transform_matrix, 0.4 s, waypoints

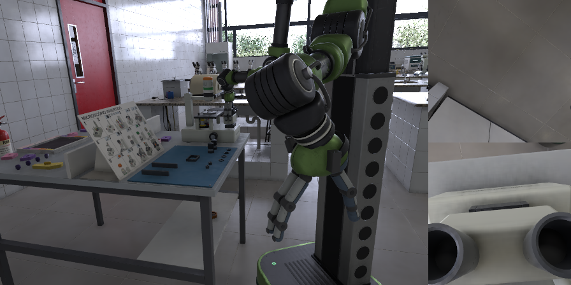R 203 -611 129, -1 3 -100, 50 87 2, 102, tips 0 -59 146, 12 60 147, -12 60 147. L 443 593 176, 0 0 -100, -100 0 0, 126, tips 0 75 145, 12 -74 147, -12 -74 147. Base. Camera 706 968 438, -24 -93 -27, -97 26 -4
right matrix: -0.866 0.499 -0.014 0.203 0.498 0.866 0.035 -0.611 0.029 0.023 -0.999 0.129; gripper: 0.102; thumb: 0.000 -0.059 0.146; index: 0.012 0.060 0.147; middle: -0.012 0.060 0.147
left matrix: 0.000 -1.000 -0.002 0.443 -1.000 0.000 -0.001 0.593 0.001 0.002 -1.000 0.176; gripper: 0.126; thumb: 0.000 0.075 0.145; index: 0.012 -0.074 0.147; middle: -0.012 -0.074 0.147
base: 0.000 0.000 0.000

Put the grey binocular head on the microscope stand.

right matrix: -0.866 0.499 -0.002 0.203 0.499 0.866 0.004 -0.609 0.004 0.002 -1.000 0.123; gripper: 0.087; thumb: 0.000 -0.030 0.146; index: 0.012 0.033 0.148; middle: -0.012 0.033 0.148
left matrix: 0.000 -1.000 -0.001 0.443 -1.000 0.000 -0.002 0.593 0.002 0.001 -1.000 0.176
